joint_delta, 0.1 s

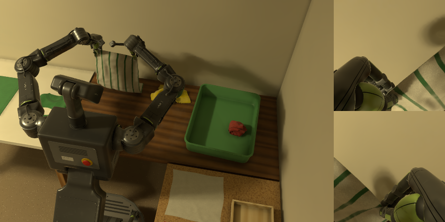R joints 103 26 -79 83 64 -78 49, 619 -81 1092, 16 0 -99, 98 14 16, 0, tips 15 35 125, 20 49 125, 4 51 127, -12 47 122, -28 49 109. L joints 103 31 -79 84 66 -77 45, 620 119 1089, 15 0 -99, -98 15 -14, 0, tips 15 -39 125, 22 -50 125, 4 -48 126, -13 -47 122, -27 -49 109. Torso joints 350. Base. Camera -836 -498 2248, 68 11 -72, 18 -98 2

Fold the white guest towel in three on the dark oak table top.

R475534494593501476557500t501518494i500493497m501494497l500500500 L474537493592500481554500t501486495i499508497m500504498r500499500l500500500
